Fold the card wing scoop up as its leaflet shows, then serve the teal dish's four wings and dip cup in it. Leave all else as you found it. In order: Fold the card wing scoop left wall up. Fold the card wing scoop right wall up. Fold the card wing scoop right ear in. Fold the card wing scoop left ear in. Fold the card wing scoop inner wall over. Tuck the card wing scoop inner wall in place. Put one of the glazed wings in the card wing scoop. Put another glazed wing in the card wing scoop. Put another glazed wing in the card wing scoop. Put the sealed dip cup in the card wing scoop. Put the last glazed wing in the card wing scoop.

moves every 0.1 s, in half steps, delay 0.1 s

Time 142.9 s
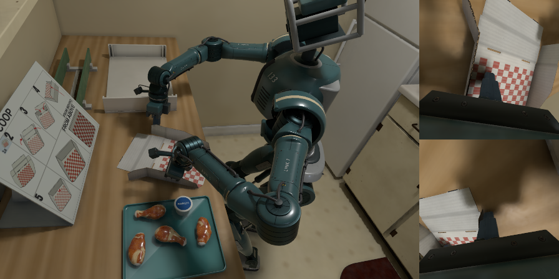C543 R469682450496598479521521596000e518627518 L488683404471588538517466592000e549621325

R505492473515500497540
R512488486521500497533
R517486496524500497500
R523490498519500495500
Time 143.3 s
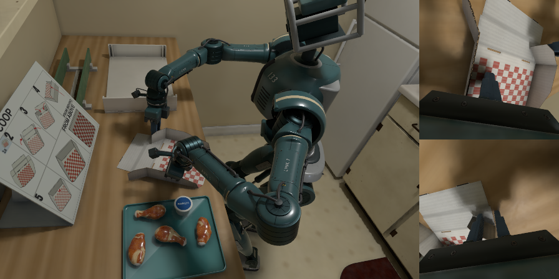C543 R471680445498599489521511597029e518624510 L488683404471588538517466592000e549621325

R528492498513500497500
R532496496
R534500494501500498482
R534502494
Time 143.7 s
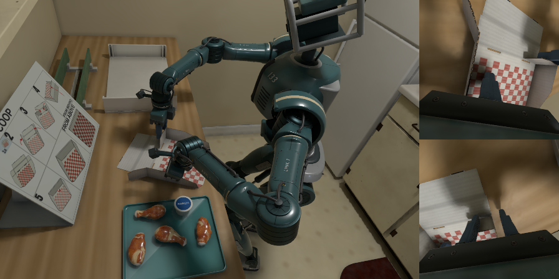C543 R478678444500600499521501598044e518622508 L488683404471588538517466592000e549621325

R532502496501500498474
R528502498
R523502498500500500486
R511502499
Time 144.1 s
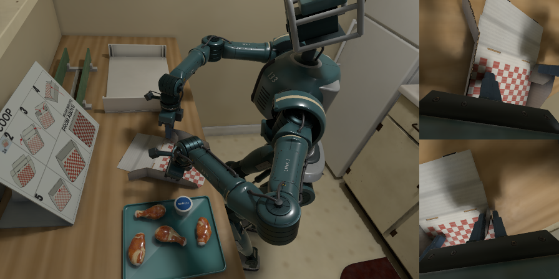C543 R485678443500600500521500598010e518621510 L488683404471588538517466592000e549621325

hold
hold
R502502501500500497512
hold
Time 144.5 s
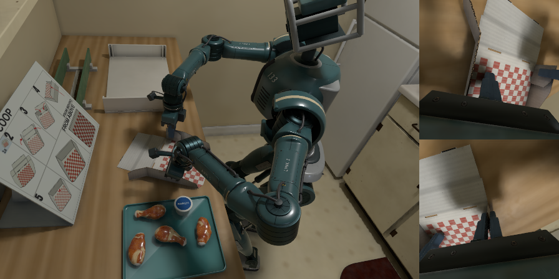C543 R486678443499600499521501598006e518621511 L488683404471588538517465592000e549621325

hold
hold
R498500499500498500497
hold
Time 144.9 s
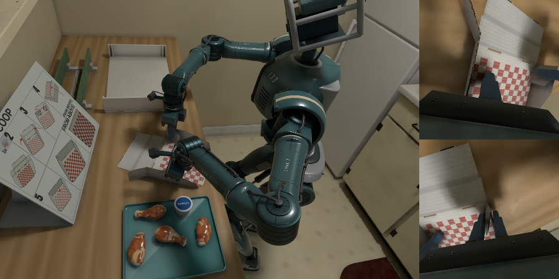C543 R486678443500600499521501598016e518622511 L488683404471588538517465592000e549621325

hold
R497502500
R496500499500500500512
R494488492
R492472485
R492454488
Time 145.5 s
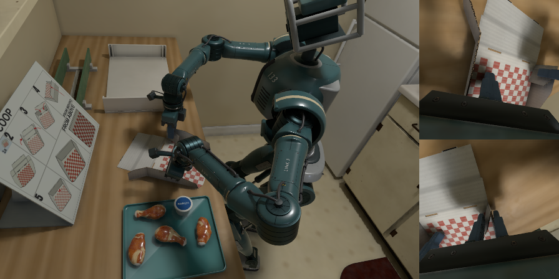C543 R486677442500600499521501598025e518621510 L488683404471588538517466592000e549621325

R496444492499502502500 L500514500
R518456497489502509500 L500486500
R544476495479502519472 L500452500
R562494473479502522500 L497416497498502499500
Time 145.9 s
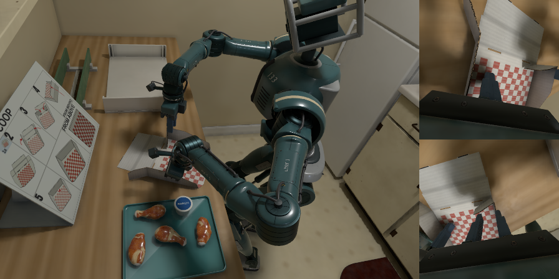C543 R488666440495600494521507597028e518615516 L488681404472588538517465592000e549621325

R569506446486502520500 L493410486497502495500
R572514430489502519500 L478450464490504484500
R572518430488504521500 L465492445482508472500e457480516
R563534441490504518500 L459510437479510469500e449476520
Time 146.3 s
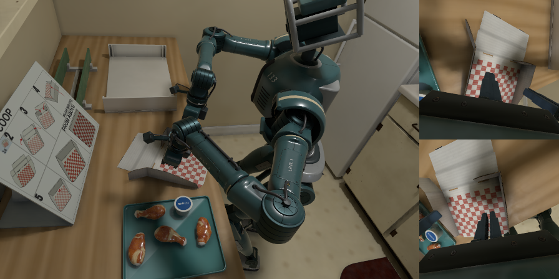C543 R501667430480597484521520596001e518615513 L486667400478591535517468593000e548619326

R550552453491502514500 L462512437480510470500
R530562473 L472512450484506476500
R511562491499500502500 L480508468489504483500
R500548500 L489504483
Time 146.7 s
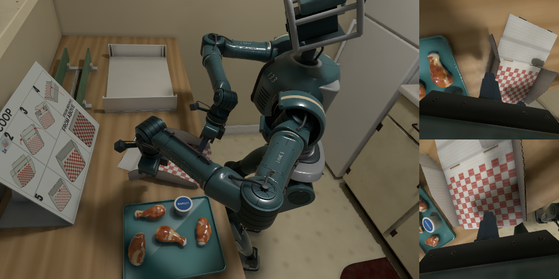C543 R511677420470593479520528594000e518618505 L478669388500597523518477596000e537615331

R500534500
R500520500
hold
hold
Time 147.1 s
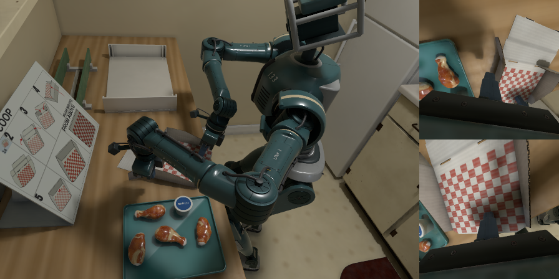C543 R511683420469593479520528594000e518621504 L477669386503598521518479596000e536615332

hold
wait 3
L497502497
hold
hold
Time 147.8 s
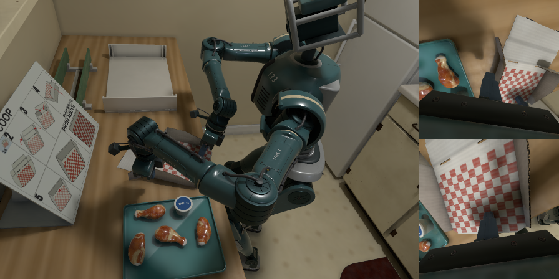C543 R511683419469593479520528594000e518621504 L476669385503598521518479596000e536615332

hold
L492526504498502499500
R500520500501502498500 L484550507
L475558511498502499500
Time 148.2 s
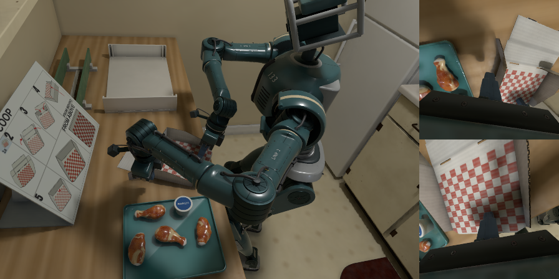C543 R511683419469593479520528594000e518621504 L475673386504598520518479596000e535615332

L468550510
L446536502
L429522495e451494537
L438510503
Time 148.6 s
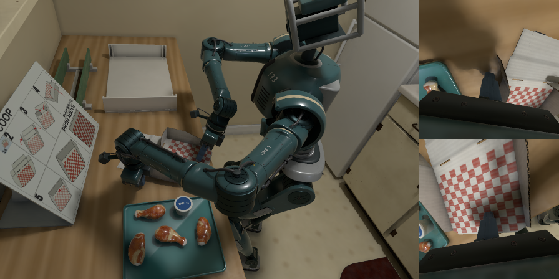C543 R511683420469593479521528594000e518621504 L466682387505598520519480596000e527617337

L459504515
L482502527
L498502537
L505500541
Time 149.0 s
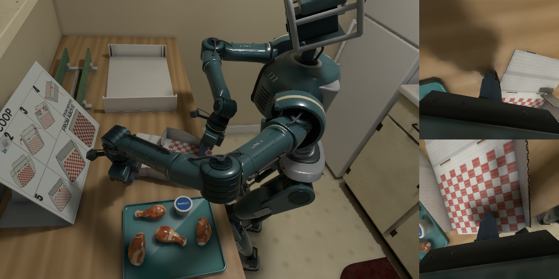C543 R511683420469593479521528594000e518622504 L459683392505598520519480596000e520616343

L509498539500500500540
L511494530493500502540
L515490520486500504540
L518488507479500503536
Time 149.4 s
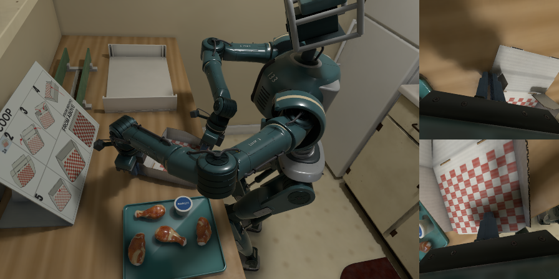C543 R511683420469593479521528594000e518622504 L461682399503599516519483597012e517615346

L518486497476500503500
L522488492482500503500
L527492489487500503500
L532498490e514492486
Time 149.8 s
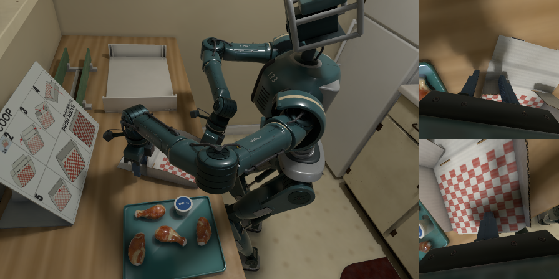C543 R511683420469593479521528594000e518622504 L466679399500600501519499598043e517612347

L533500491498500499482e521492481
L533502491
L532502490501500498475
L526500491
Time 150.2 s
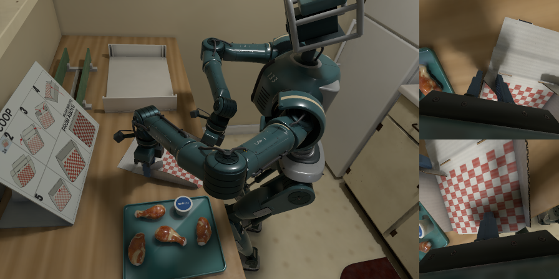C543 R511683420469593479521528594000e518622504 L474679397500600500519500598025e521611343

L522500492500500500487
L512502495
hold
L500502497500500497497
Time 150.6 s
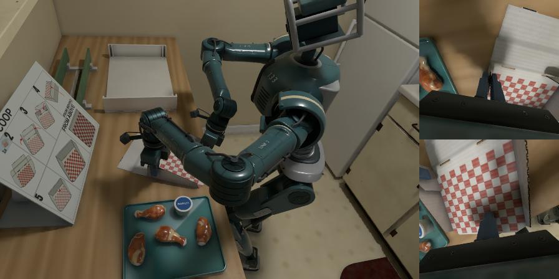C543 R511683419469593479521528594000e518622504 L478679396500600500519500598007e524611340

hold
hold
L498502499500502500514
hold
L500502497498502499512
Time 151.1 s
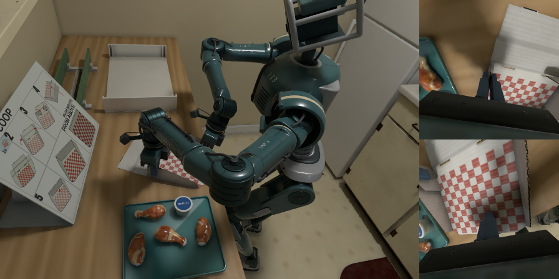C543 R511683419469593479521528594000e518622504 L478679396500600500519500598006e524612340

hold
L497500500500500500510
L496488507
L497472516
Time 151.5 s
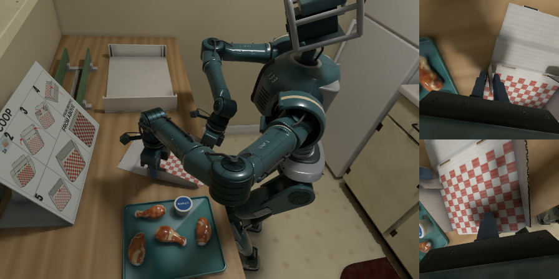C543 R511683419469593479521528594000e518622504 L478679396501600499519500598018e524611340

L497454513
L494444510500496500500
L479460516500474500500
L460482526500450500472e467482533
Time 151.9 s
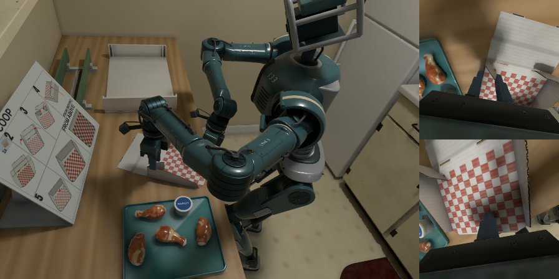C543 R511683419469593479521528594000e518622504 L477669399500600500518500598028e523609341

L445494535500432500500e456482546
L438496539500422503500e455482554
L436500543500420503500e455484559
L436502543500418503500
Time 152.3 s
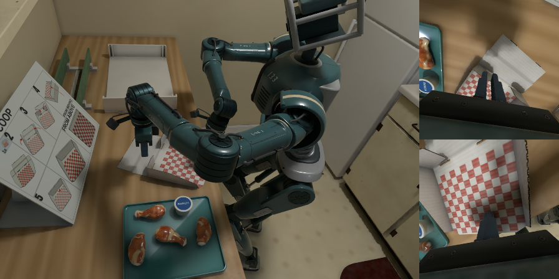C543 R511683419468593479521528594000e518621504 L467666406501600499471501596005e515605351

L437510541500418503500
L438516542500418503500
L441520539500422503500
L445520535500428503500e470508561
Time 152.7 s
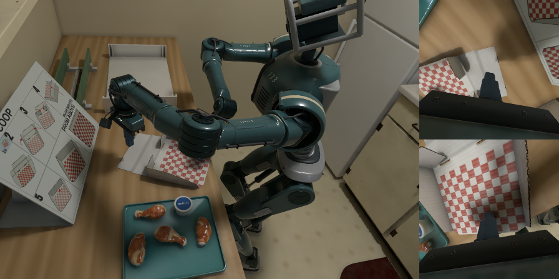C543 R511683419469593479521528594000e518622504 L453668416501600499420501560000e506604365

L457516526502444501500e479504550
L472512518502464501500
L485506508500482503500
hold
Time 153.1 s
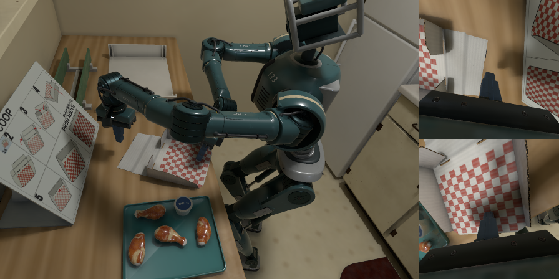C543 R511683419469593479521528594000e518622504 L444671422501600500402501522000e501606376

L498500499500500500500
L498502499
hold
hold
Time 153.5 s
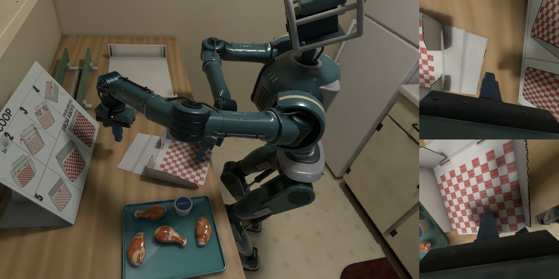C543 R511683419469593479521528594000e518622504 L443671423501600500402501519000e501606377

hold
L504530498
R500520500501498498500 L508556499502500501500
L506560500
L501550498
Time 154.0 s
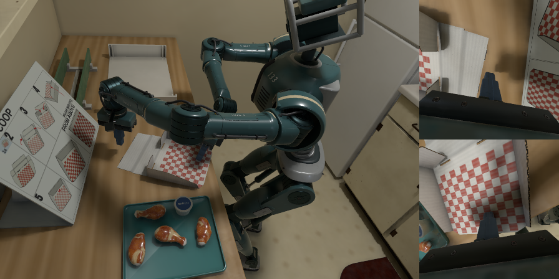C543 R511683419469593479521528594000e518622504 L445677423500600500402500519000e500609376

L501538498
L503526497
L510516498
L517508496
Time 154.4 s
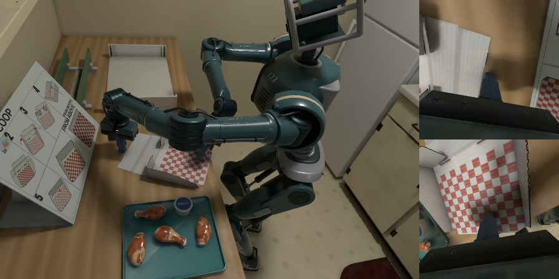C543 R511683419469593479520528594000e518622504 L445685423500600500402500519000e500612375

L521508494e505492488
L518508494
hold
hold
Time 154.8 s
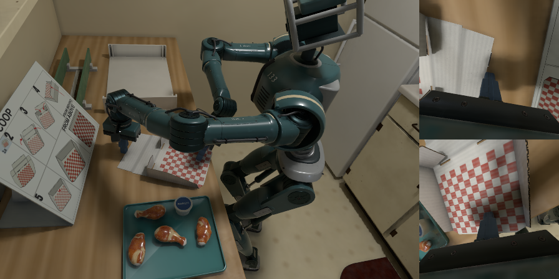C543 R511683419469593478520529594000e518621504 L447685423497600501402497519000e501611373

L513500497
L511490496
L511482499
L514480499
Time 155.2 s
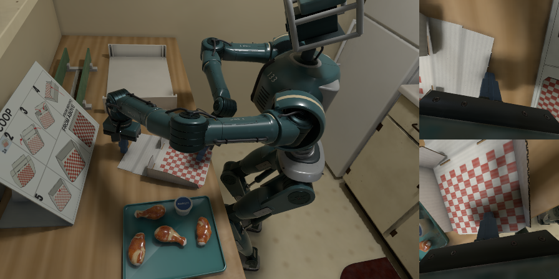C543 R511683419469593479520528594000e518621504 L447684422498600501402498519000e501610373

L514480499
L513486497
L500502500
L487520503
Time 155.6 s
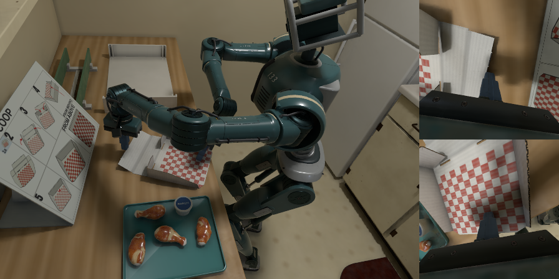C543 R511683419469593479520528594000e518621504 L448679422498600500402498519000e502608371

L486532504
L493532502
L504518498
L513504497
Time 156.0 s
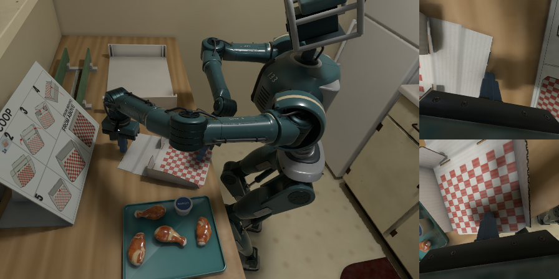C543 R511683419469593479520528594000e518621504 L446685422500600500402500519000e501612374

L514492496
L514484496
L519480495e506480492
L522478495e506482490
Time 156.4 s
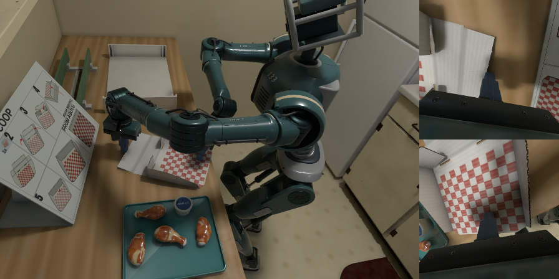C543 R511683419469593479520529594000e518621504 L447683422498600501402498519000e501611372

L525482495e509484486
L529486493e510490482
L535492493e510492482
L538496492
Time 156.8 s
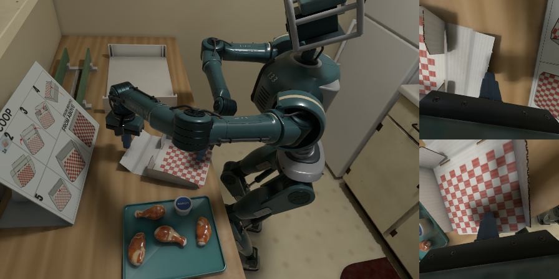C543 R511683419469593478520529594000e518621504 L451677422497600501402497519000e503606369

L538500492
L528498492498500493538
L516488493497500482500
L509482495493500471500
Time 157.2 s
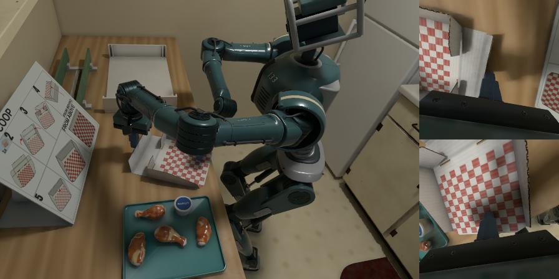C543 R511683419469593479520529594000e518622504 L457675420500600500402500519003e505605366

L510482498493500465500
L511482499494500466500
L517486499496500468500
L525494495494500469500
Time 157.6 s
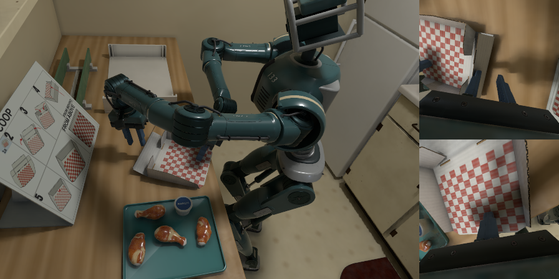C543 R511683419469593479520528594000e518622504 L460670420526596495405526519038e501606375

L538500492493500471500
L546502489495498472500
L550506490497500476500e502504491
L550508490498500480500e506500484
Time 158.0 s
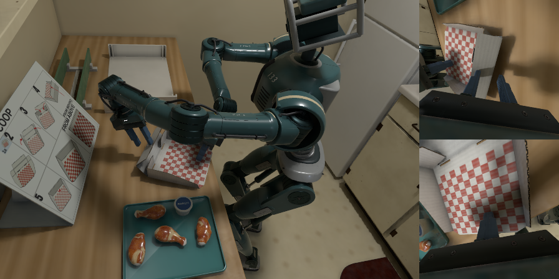C543 R511683419469593479520528594000e518622504 L468670418544589492412545517038e500608376

L546508492507500488500
L536510494517500496500
L521512497519498511500
L507516498518496525500
